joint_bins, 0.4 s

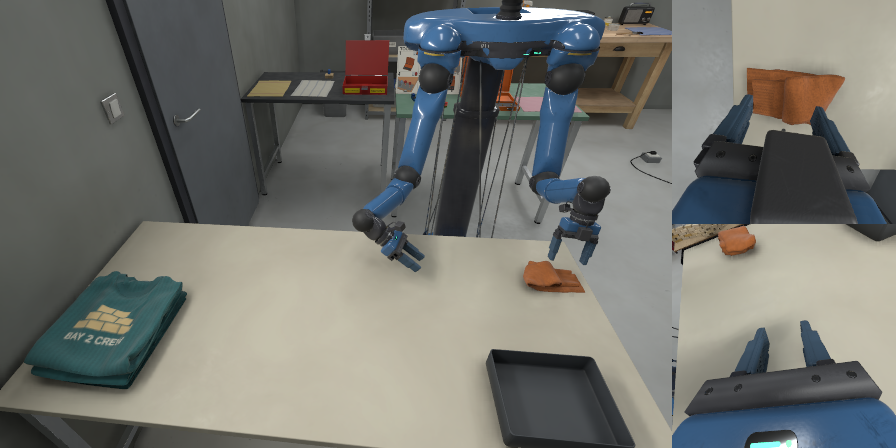R joints 29 20 78 59 -104 90, 553 -269 56, 26 81 -53, 95 -30 0, 45. L joints -1 15 111 5 -110 0, 549 186 99, 27 -9 -96, -7 -99 7, 84. Torso joints 597. Base. Camera 1444 -433 907, -78 -9 -62, -9 100 -3

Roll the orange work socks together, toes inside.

128 128 128 128 128 128 123 104 129 122 88 130 130 236 128 128 128 128
